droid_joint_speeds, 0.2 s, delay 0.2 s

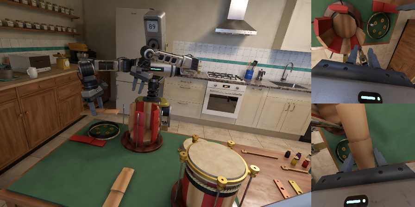R joints 93 50 -88 73 101 -91 -51, 528 -306 215, 0 20 -98, 96 -28 -5, 55. L joints 105 -3 -85 65 111 -90 44, 431 -118 307, -9 -22 -97, -44 -87 23, 29. Torso joints 475. Base. Camera 1304 -87 572, -93 8 -36, 6 99 8

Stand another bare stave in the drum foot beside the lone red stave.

[0.16, 0.12, 0.13, 0.61, 0.49, 0.25, 0.60, 0.59, -0.15, 0.53, 0.35, 0.03, 0.38, 0.02, -0.02, 0.63, 0.003, 0.000, 0.000, 0.00]
